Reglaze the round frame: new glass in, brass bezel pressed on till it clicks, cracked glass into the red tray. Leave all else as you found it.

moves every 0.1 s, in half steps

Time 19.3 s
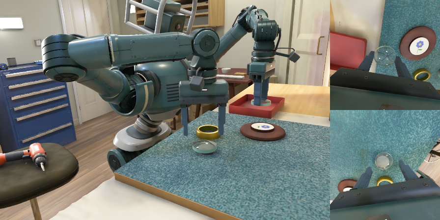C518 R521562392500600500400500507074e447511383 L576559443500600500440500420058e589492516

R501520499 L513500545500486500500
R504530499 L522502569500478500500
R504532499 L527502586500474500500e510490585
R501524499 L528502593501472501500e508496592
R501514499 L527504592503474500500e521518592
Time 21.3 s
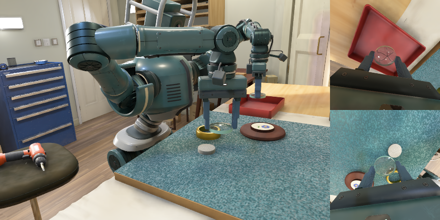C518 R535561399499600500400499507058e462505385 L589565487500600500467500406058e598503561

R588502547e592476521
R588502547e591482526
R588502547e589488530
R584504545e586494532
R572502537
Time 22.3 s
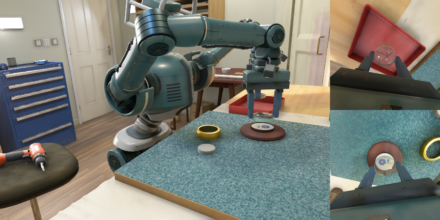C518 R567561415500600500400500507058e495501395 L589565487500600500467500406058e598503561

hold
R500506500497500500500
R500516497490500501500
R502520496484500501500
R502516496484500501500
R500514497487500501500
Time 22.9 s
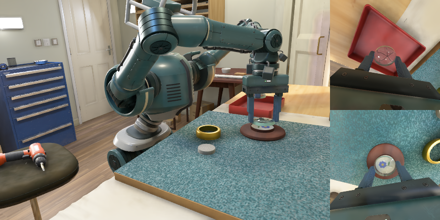C518 R567565415499600491400500507058e497500397 L589565487500600500467500406058e598503561

R500512500
R500508503
R500504506
R500502508503500500500
R501502507506500500500
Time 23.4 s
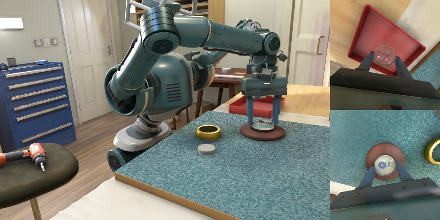C518 R567567416499599489400500507058e498500398 L589565487500600500467500406058e598503561

R501504504508500500500
R500504503510500499500
R500504503511500498500
R500504503511500498500
R500504500508500500500
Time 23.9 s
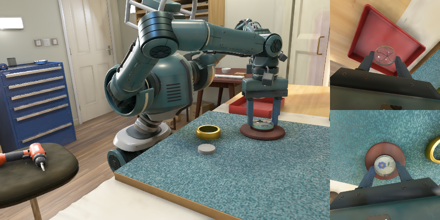C518 R567567416500600498400500507058e497502395 L589565487500600500467500406058e598503561

hold
hold
hold
R500502500500500500514
hold
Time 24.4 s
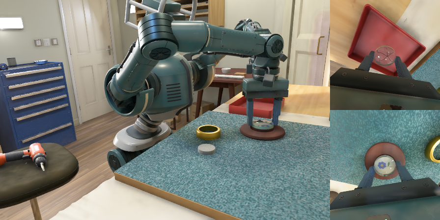C518 R567567416500600500400500507065e497503394 L589565487500600500467500406058e598503561

hold
hold
R499492499
R499480499
R500472500
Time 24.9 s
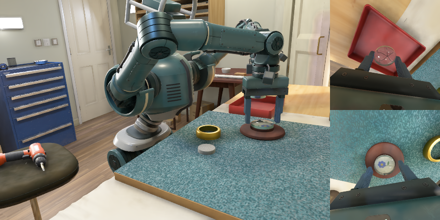C518 R567565416500600500400500507072e496502395 L589565487500600500467500406058e598503561

R503470500e495486510
R501476501
R500488500
hold
hold
hold
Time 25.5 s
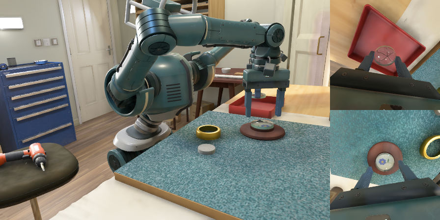C518 R567561416500600500400500507072e496500396 L589565487500600500467500406058e598503561

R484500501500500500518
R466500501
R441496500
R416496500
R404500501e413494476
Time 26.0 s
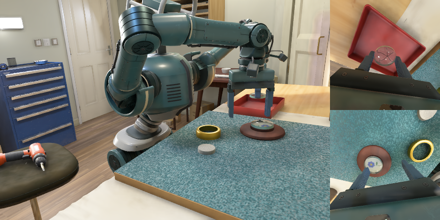C518 R555560417500600500400500507090e484499392 L589565487500600500467500406058e598503561

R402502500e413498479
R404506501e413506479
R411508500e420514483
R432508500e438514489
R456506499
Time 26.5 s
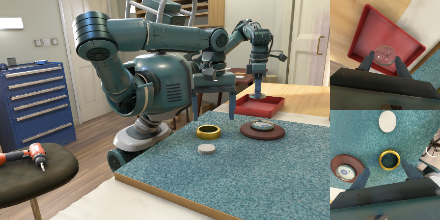C518 R532562417501600500400501507090e462501387 L589565487500600500467500406058e598503561

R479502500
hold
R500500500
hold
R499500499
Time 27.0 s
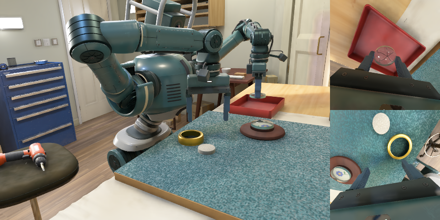C518 R528562417500600500400500507090e460502387 L589565487500600500467500406058e598503561

R489500494
R478500488
R460500477
R450500469
R456500475
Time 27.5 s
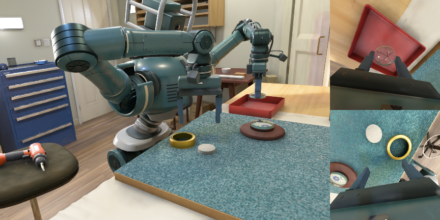C518 R520562412500600500400500507090e451507385 L589565487500600500467500406058e598503561

R471500483
R486500491
hold
hold
hold
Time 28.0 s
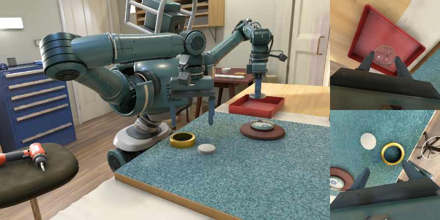C518 R516562410500600500400500507090e446510384 L589565487500600500467500406058e598503561

R485500492e481504503
R471500483
R466498480
R467500481
R479500489
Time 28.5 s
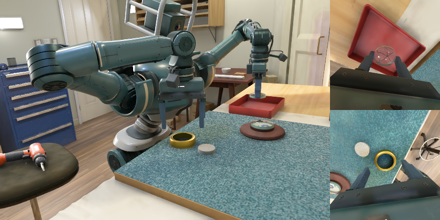C518 R509562406500600500400500507090e438515384 L589565487500600500467500406058e598503561

R493500495
hold
hold
R500510500500500500494
R500522500
R503532500
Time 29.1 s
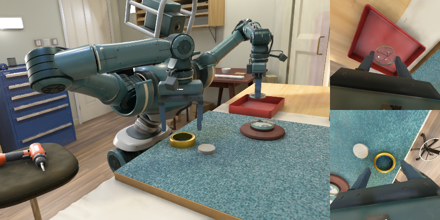C518 R508565405500600500400500507084e437517384 L589565487500600500467500406058e598503561

R503536500
R500532500
R500524500
R500514500
hold
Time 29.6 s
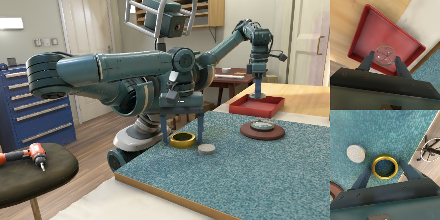C518 R509572405500600500400500507084e438519383 L589565487500600500467500406058e598503561

hold
R500500500500500500460
R500500500500500500460
R500500500500500500460
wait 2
R500498500500500500460
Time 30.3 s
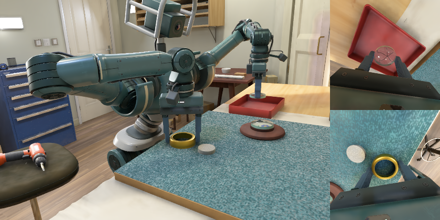C518 R509572405500600500400500507072e438519383 L589565487500600500467500406058e598503561

R500500500500500500490
R500500500500500500490
R500498500500500500490
R500484500e498488504
R503470500
R510456502
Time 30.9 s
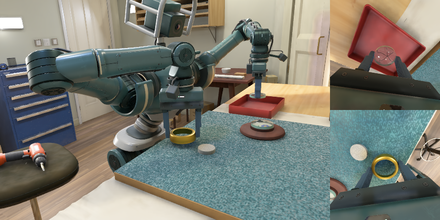C518 R509568406500600500400500507071e438517383 L589565487500600500467500406058e598502561

R521450505
R550462511
R579484515e579444507
R593498516e593448510
R597500517e597460512
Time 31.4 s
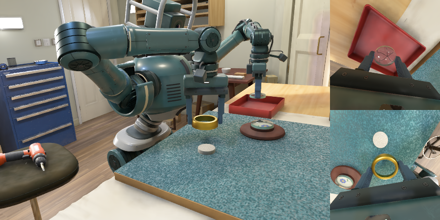C518 R527561409499600500400499507071e454505385 L589565487500600500467500406058e598503561

R598502519e598470513
R598502519e597478517
R598502519e595484521
R598504519e594492526
R594504517e588498528
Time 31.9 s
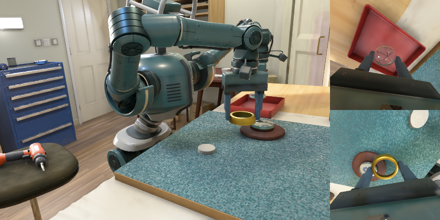C518 R555561414499600500400499507071e481499391 L589565487500600500467500406058e598503561

R587502515
R566500510
R544500506
R521500502
hold
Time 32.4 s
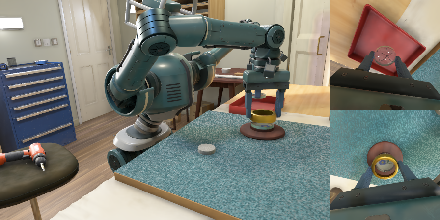C518 R567562416500600500400500507071e496500396 L589565487500600500467500406058e598503561

hold
hold
hold
R500504503487500501500
R498508504474500502500
R500510506470500503500
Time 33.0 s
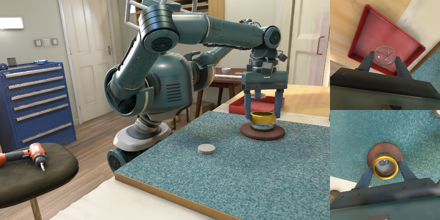C518 R567563417499599488400500507071e497498398 L589565487500600500467500406058e598503561

R501512504472500501500
R500516503483500499500 L500500500
R500516500
R497510494
R499504490503500500500
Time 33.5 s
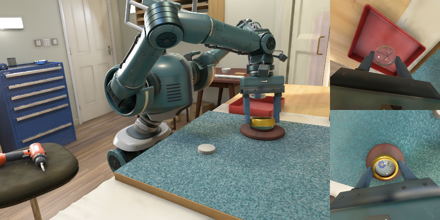C518 R567566417499597478400500507071e500497402 L589565487500600500467500406058e598503561

R500504492513500499500
R500506494524500500500
R500508497528500499500e484522471
R500508497527500497500
R500506500516500499500
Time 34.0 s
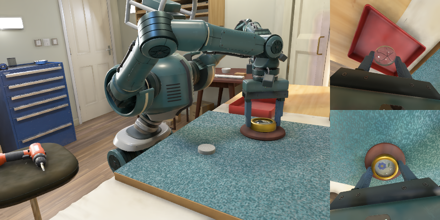C518 R567568415500600499400500507071e496502395 L589565487500600500467500406058e598503561

R500508500506500500500
R500512503
R499518501
R499526501
R499532501
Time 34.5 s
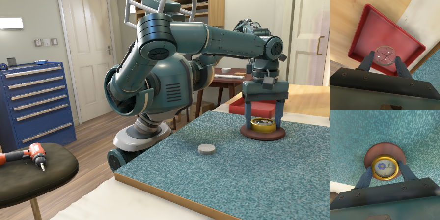C518 R567569416501600500400501507072e496503394 L589565487500600500467500406058e598503561

R499532501
R500528500
hold
hold
R500514500
R500504500
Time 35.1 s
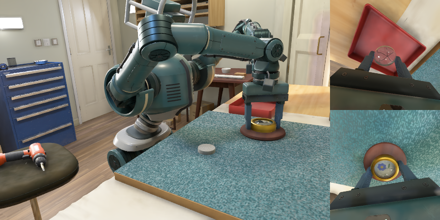C518 R567570416501600500400501507071e497504394 L589565487500600500467500406058e598503561

R500494500
R500488500
R500486500
R500490500
hold
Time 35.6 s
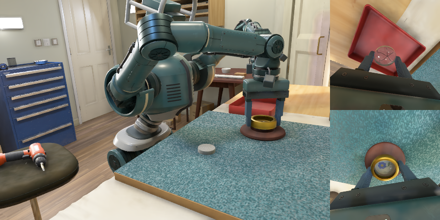C518 R567567416500600500400500507071e496503394 L589565487500600500467500406058e598503561

R500498500
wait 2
R500506500
R500512500
R499514499
R499514499
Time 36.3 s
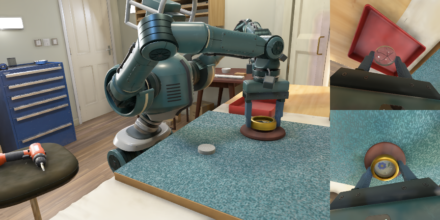C518 R567568416500600500400500507071e496503394 L589565487500600500467500406058e598503561

hold
R499514499
hold
hold
R499502499
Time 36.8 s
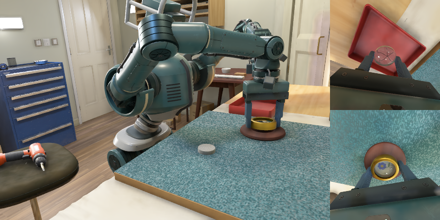C518 R567569416500600499400500507071e497503394 L589565487500600500467500406058e598503561

R499494499500500500500
R500488500489500499500e503478519
R500488503476500500500
R501492504470500503500
R500496503472500501500
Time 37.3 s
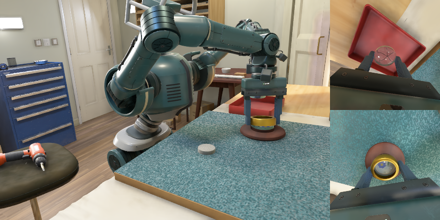C518 R567567416499599485400500507071e499498400 L589565487500600500467500406058e598503561

R500502503482500501500
R500510500
R500510494
R499504490503500500500
R499506490513500499500
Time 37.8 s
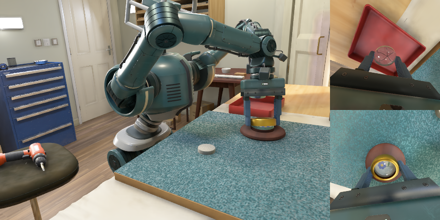C518 R567568416499598478400500507071e500497401 L589565487500600500467500406058e598503561

R500508494524500500500
R500510497528500499500
R501510499527500497500
R500506500517502498500
hold
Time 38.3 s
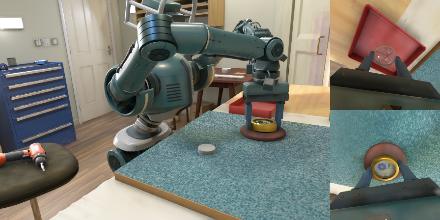C518 R567569415500600499400500507071e496504394 L589565487500600500467500406058e598503561

hold
R500504500499498501510
hold
hold
hold
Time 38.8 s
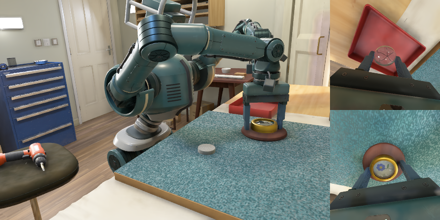C518 R567570415500600500400500507080e496504394 L589565487500600500467500406058e598503561

R500498500
R500488500
R501476501
R501470501
R500472500
